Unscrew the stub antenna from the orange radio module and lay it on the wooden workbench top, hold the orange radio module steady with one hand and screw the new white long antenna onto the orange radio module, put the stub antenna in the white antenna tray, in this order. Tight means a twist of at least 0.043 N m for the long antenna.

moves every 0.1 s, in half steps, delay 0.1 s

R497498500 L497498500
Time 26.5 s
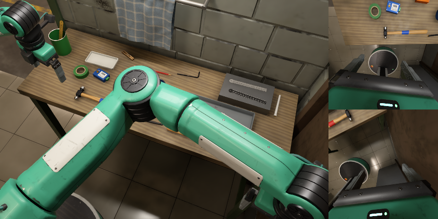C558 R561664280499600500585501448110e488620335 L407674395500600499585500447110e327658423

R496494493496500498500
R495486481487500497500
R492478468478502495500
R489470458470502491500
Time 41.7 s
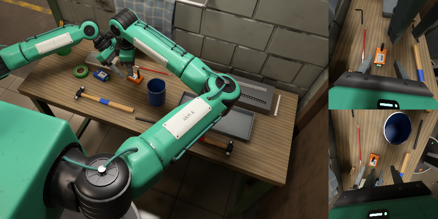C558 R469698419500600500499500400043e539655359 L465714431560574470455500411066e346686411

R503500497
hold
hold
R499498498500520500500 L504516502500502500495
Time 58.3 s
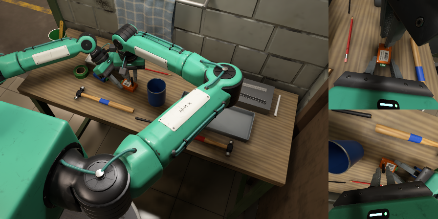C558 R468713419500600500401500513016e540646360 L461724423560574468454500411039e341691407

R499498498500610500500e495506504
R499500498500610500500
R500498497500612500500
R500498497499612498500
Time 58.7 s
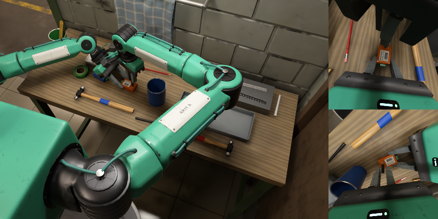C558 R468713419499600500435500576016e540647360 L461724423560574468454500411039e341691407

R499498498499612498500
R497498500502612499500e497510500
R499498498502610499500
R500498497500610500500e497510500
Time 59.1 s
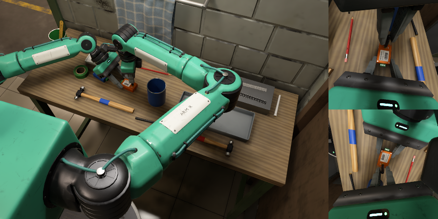C558 R468713419500600500523500597016e540650359 L461724423560574468454500411039e341691407

R500500497499612498500
R499498498499612498500
R497498497500612500500e499512498
R499498498502612499500
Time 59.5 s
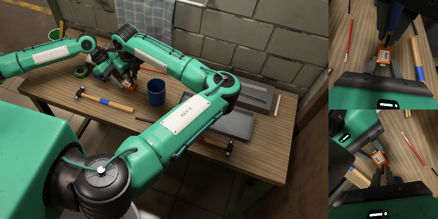C558 R468713419500600500582501557016e540652359 L461724423560574468454500411039e341691407

R499498498502610499500
R499498498500610500500e497512500
R500498497500612500500
R500500497500612500500
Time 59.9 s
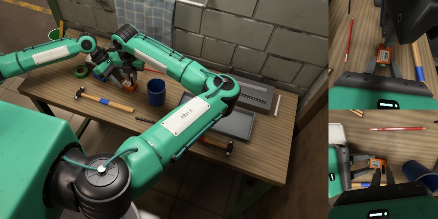C558 R468713419500600500597500477016e539654358 L461724423560574468454500411039e341691407

R499500498500610500500
R499498498500610500500e496512501
R499498498499612498500
R499496498500612497500
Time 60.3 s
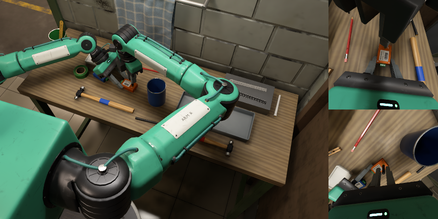C558 R468713419499600500539500408016e539659358 L461724423560574468454500411039e341691407

R499498498502612499500
R500500497502610499500e497516497
R500500497500586500500
R499498498500542500500
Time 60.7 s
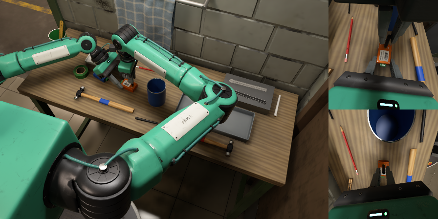C558 R468713419500600500470500405016e538662357 L461724423560574468454500411039e341691407

R499498498
hold
R500498497500500500484
hold
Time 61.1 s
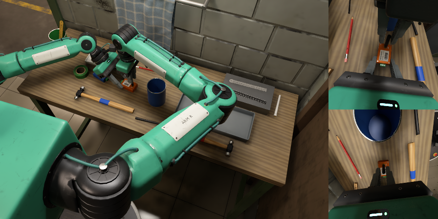C558 R468713419500600500460500408016e538662357 L461724423560574468454500411039e341691407

hold
R500498500
R500498500502474499500
R500498500500430500500
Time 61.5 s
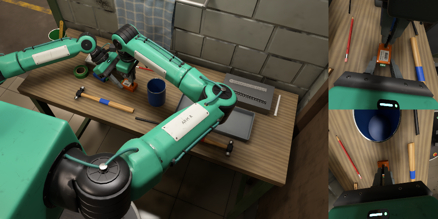C558 R468713419499600499462499408007e538662357 L461724424560574469454499411039e341691407

R500498500500400500500e501484504
R500498500501390502500
R500498497501388502500e503482503 L499498496502502499500
R500498497500388500500
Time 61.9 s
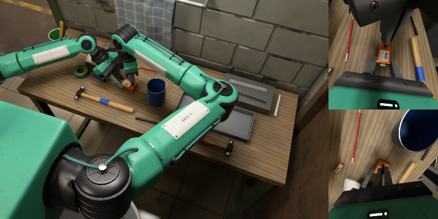C558 R468713419499600500543500410007e539659357 L461724423560574469454500411039e341691407

R500498500500388500500
R500498500500388500500e499484506
R500498500500388500500
R500498500500388500500
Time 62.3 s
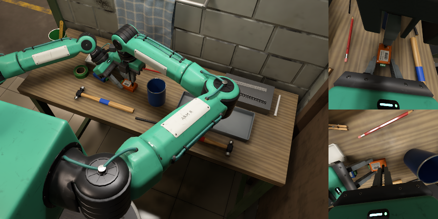C558 R468713419500600500592500462007e539656358 L461724423560574469454500411039e340691407

R500498500500388500500e499482506
R500496500500388500500
R502498499500388500500
R502498499500388500500
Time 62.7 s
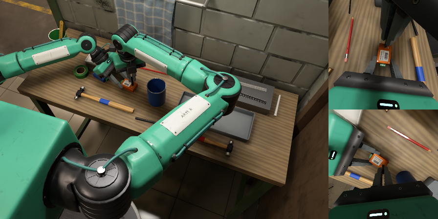C558 R468713419499600500590501543007e540653358 L461724423560574469454500411039e340691407

R502498499500388500500e498486504
R500498500500388500500
R500498500500388500500
R500498500502388499500e498484507
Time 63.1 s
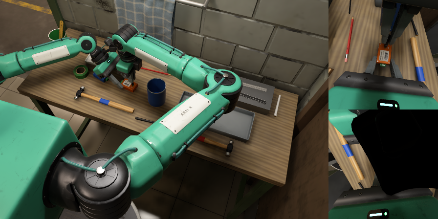C558 R468713419499600500529501596007e540650359 L461724423560574469454499411039e341691407

R502496499502388499500
R500496500500388500500
R500498500500388500500
R500498500502388499500e495486507
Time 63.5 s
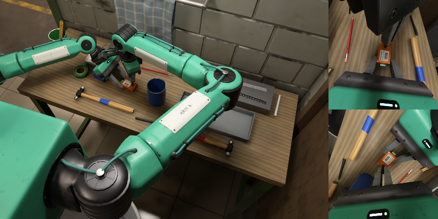C558 R468713419499600499449500586007e540648359 L461724423560574469454500411039e340691407

R502498499502388499500
R500498500500388500500
R500498500501388502500
R500496500501388502500e498492501
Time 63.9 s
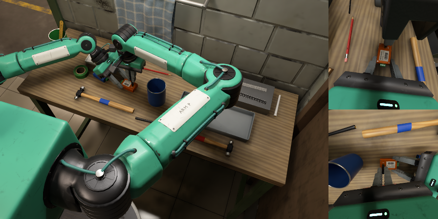C558 R468713419500600499402500520007e540646360 L461724423560574469454500411039e340691407

R500496500501388502500
R500498500500388500500
R500500500500412500500e497492505
R501498502501456502500
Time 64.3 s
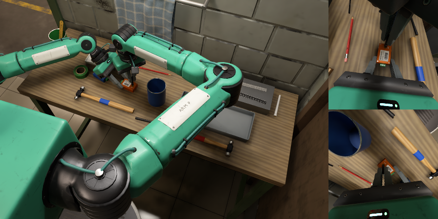C558 R468713419500600499419499442007e540645360 L461724423560574469454500411039e340691407

hold
hold
R500496500502500499500
hold
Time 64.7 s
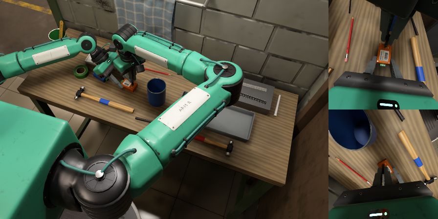C558 R468713419499600499425499433007e540643360 L461724424560574469454500411039e340691407

hold
R500498500500502500514
R500498500500502500509
hold
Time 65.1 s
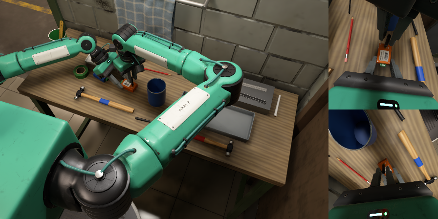C558 R468713419499600499425499434016e540643360 L461724423560574468453500412039e340691407

hold
R499498498502524499500
R499498498502568499500
R499498496500600500500
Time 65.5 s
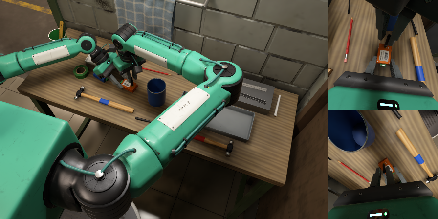C558 R468713419500600500412500453016e540644360 L461724423560574468453500412039e340691407

R500498497500610500500e497506503
R499500498500612500500
R499498498500612500500
R500498497499610498500
